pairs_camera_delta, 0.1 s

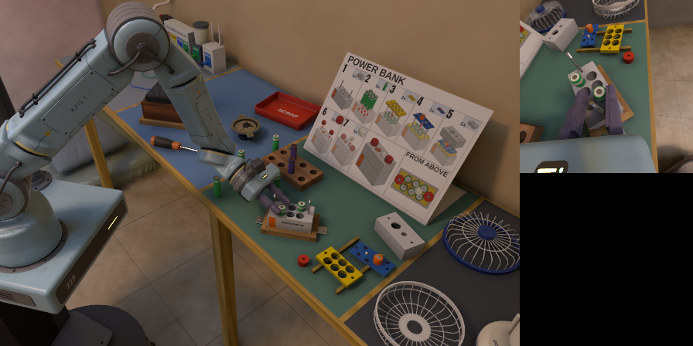R 39 80 945, 73 66 -16, -59 51 -63, 27. Base. Camera 725, 0 -78 -63

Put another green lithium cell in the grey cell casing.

position x=+0 y=-1 z=-1 grip=+5 | base forward=+0 left=+0 turn_left=+0.0
